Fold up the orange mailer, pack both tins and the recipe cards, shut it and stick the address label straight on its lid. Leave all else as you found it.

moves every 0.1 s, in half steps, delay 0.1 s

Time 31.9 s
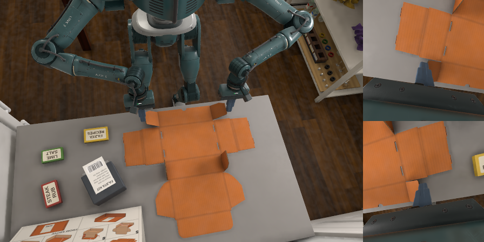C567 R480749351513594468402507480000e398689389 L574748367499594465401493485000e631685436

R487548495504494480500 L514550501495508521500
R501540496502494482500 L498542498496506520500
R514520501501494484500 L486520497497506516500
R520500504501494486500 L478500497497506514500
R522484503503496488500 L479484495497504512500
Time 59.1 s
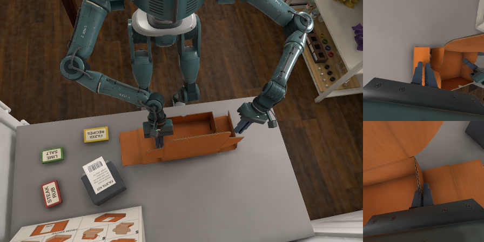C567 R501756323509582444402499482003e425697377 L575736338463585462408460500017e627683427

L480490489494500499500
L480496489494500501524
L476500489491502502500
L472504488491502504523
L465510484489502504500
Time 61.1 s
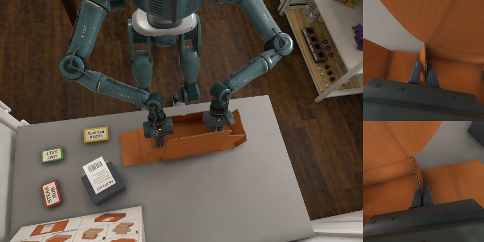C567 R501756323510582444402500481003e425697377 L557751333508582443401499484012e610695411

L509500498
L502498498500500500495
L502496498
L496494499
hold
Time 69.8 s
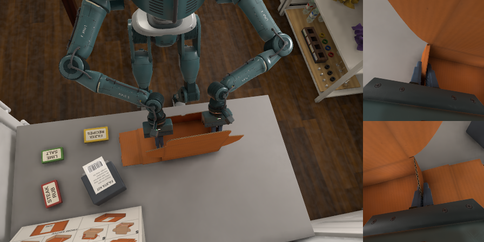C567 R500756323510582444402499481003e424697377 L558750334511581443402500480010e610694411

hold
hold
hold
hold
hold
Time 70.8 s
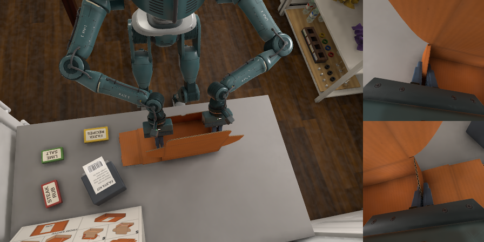C567 R500756323510582444402499481003e424697377 L558750334512581443402500480008e610694411

hold
L496514501502500500500
L497528503
L499540506502498500500
L500552508502498498500
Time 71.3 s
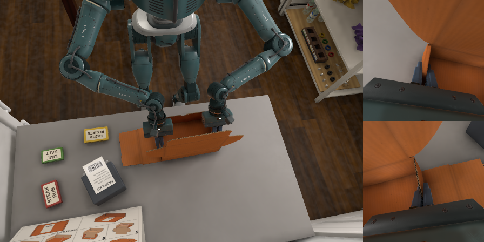C567 R500756323509582444402498481003e425697377 L558750334512581443402500480008e610695411

L500558508
L500562508506498499507
L501558506
L502548502506498499500
hold
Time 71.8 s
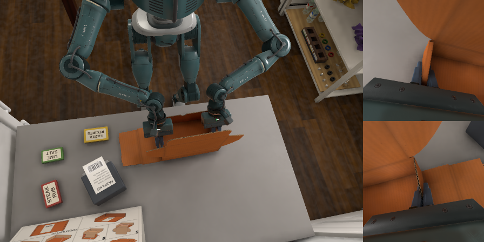C567 R500756324509582444402499481003e425697377 L558754335512582444402500479010e609697411

hold
L502538500
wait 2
R506502499499498496520 L500524502498500500490
R504492501499498496521 L495514503
R498458508 L495510505
R489418514498496498506
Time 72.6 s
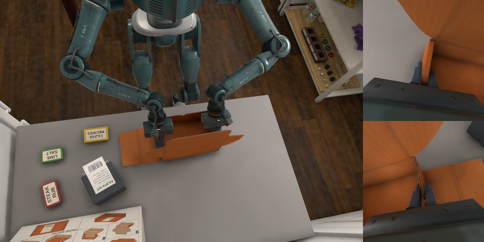C567 R501755324510582444402500481020e423696377 L557755335512582445402500479009e609697411

R476410517502496500500e464454496 L498510502
R462428516508496502491e459454501
R434462510516498503500e444462514
R409492505521500505495
R395512502525500506500
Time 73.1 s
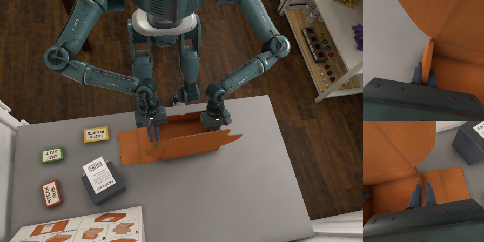C567 R490738328511586450402500479008e410686380 L557755335512582445402500479009e609697411

R396518500525500506495
R400528497520500504500
R408540492514500503500
R413554487
R424562483e469502530
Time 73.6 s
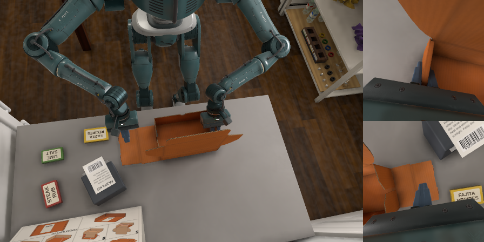C567 R464745327508594466402500478000e397684389 L557755335512582445402500479009e609697411

R451564489
R479558495
R496542499
R500526498
hold
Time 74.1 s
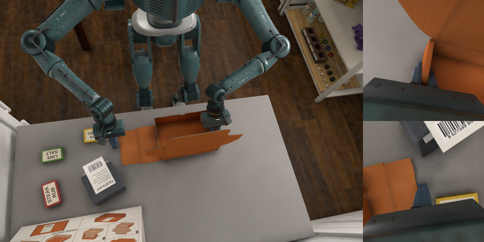C567 R455758325508594467402500478000e396687391 L557755335512582445402500479009e609697411

hold
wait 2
R513504507 L496510499
R524502513 L492510498
hold
R515502505
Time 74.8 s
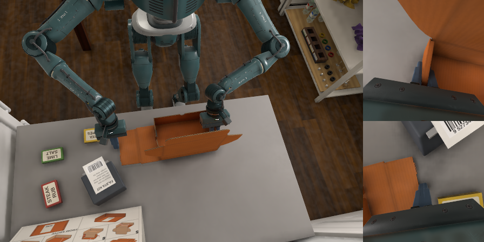C567 R456759326506594466402499479000e396688391 L556755335512582445402500480009e608697411

hold
hold
R513498505
R516494503
R516486503
R518480504
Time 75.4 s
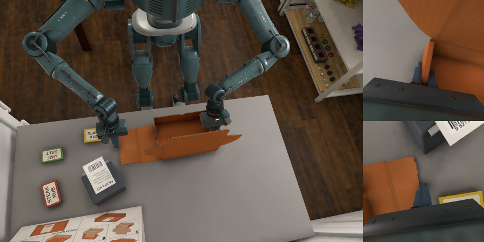C567 R457758327506594466402498479000e396687391 L556755335512582445402500480009e608697411

R520474504
R523472505
R525470506
R529472506
R531474507
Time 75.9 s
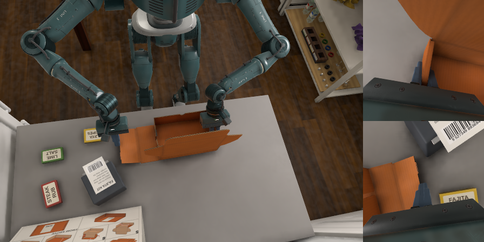C567 R458751327506594466402498479000e396685390 L556755335512582445402500480009e608697411

R535476508
R537478508
R539484508
R529494508
hold
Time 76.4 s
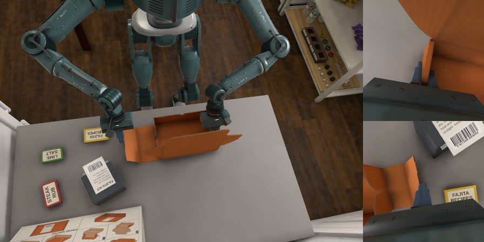C567 R464744328506594466402499479000e398684388 L556755335512582445402500480009e608697411

hold
hold
R479506495504496493500
R453510490505494485500e463486531
R446532486504494480500
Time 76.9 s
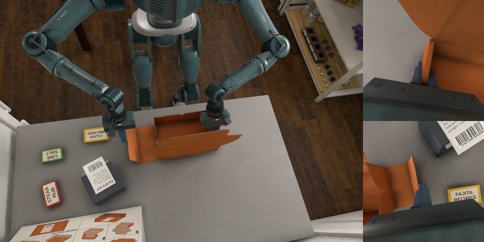C567 R462745328510594467403503478000e395683391 L556755335512582445402500480009e608697411

R460554487503492478500
R481562492505492479500
R499548496504494482500
R514524501501494484500
R521502505501494486500
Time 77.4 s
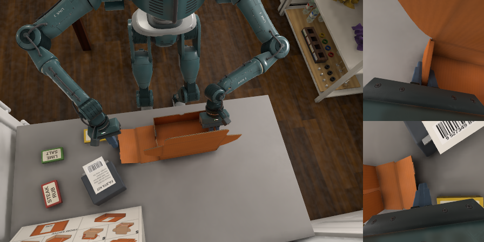C567 R456757326529592472406521472000e392687395 L556755335512582445402500479009e608697411

R523486505503496488500 L504510499
R524478503504496491500 L508510500
R529482506505494487500
R531492507503494484500
R537506508504494482500
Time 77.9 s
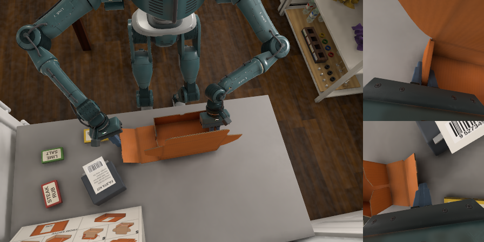C567 R462753328540588476411532469000e391687396 L557755335512582445402500479009e608697411

R541512507504492482500
R549518511506492483500
R552520513506492483510
R548512513505492485509
R540506513506490489519
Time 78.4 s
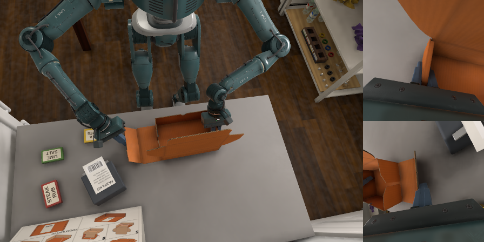C567 R471753329556581481419548466008e393690395 L558755336512583445402500479009e609697412

R528488502503492486500e505500495
R518472500503490478523
R519476498506490473500
R525478499506488471513
R533478501506488471500
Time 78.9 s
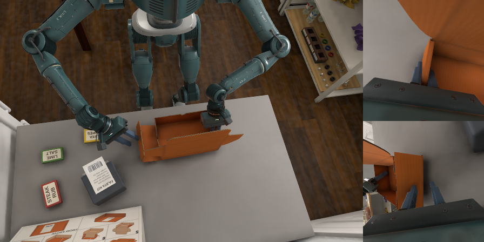C567 R476748330570571489431562462038e395693395 L557755335512583445402500479009e609697412

R536480504506490473497 L498510500
R538482504505492477500
R538484502502494482496
R537484500499498494500
R537488498495502505500
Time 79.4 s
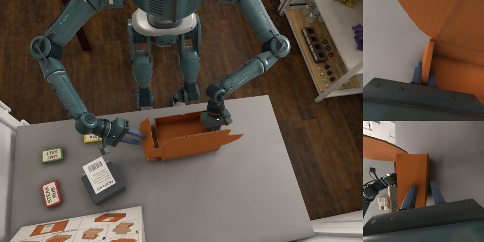C567 R485743330583555497449576460035e399697393 L557755335513583445402500478009e609697411

R540488494490506518500
R541490492488510526503
R541492490485514530500
R541496490484514527506
R539500488482514525500
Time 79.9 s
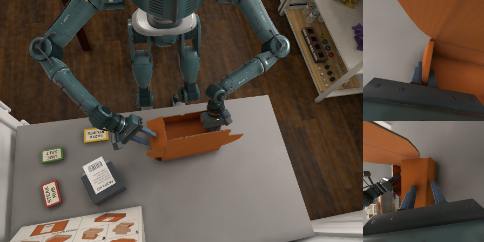C567 R494740329571569485433560458042e401691388 L557755335513583445402500478009e608697411

R540504486483514523511e530476468
R534508485483514521500
R528510486486510515500
R514510491494506509500
hold
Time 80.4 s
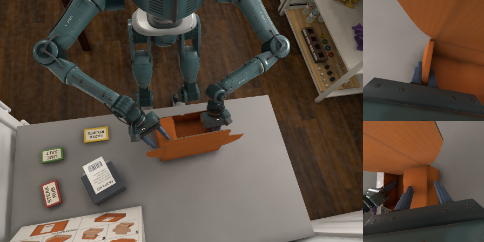C567 R503741326556576468419542458054e408688382 L557755335513583445402500478009e608697411

R500504498
R500504498
R502506498498500502508
R510514494493502505500
R516526491488504508500
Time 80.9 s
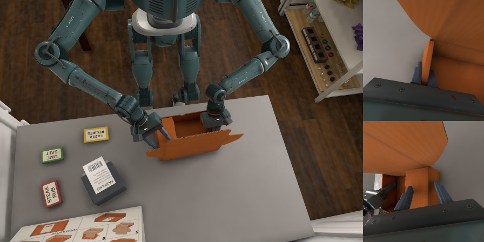C567 R503741325555576466419540458062e409688381 L557755335513583445402501478009e608697411

R514534493486510515495
R505536497485516521484
R496534501488518526500
R494536507494518525490
R492530507497518524490
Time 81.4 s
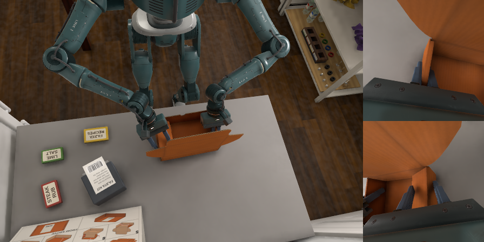C567 R504748324537579451409520464043e415693379 L557755335513583445402500478009e608697411

R490524506497516524490
R489518504499516522490
R487512501500514520490
R486510499501510513490
R486508497501504504490
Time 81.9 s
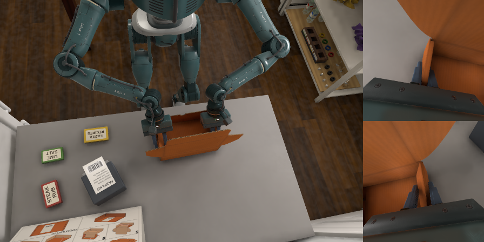C567 R501751324514581443403501477023e422694377 L557755335512583445402500479009e608697411

R489506495502502500490
R493502496502500500490
R495500497502500500492
R497498497502500500493
R498498498502500500493
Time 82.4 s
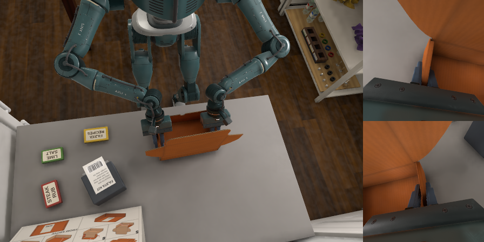C567 R500751324513582444402500478012e421694377 L557755335512583445402500479009e608697411

R500498498500500500494
R500498498500500500495
R500500500500500500495
hold
R502500500500500498500
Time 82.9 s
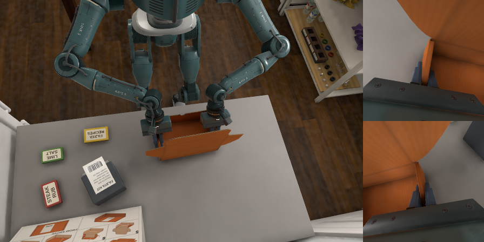C567 R499751324512582444402499478009e422694377 L557755335512583445402500479009e608697411

hold
hold
hold
hold
hold
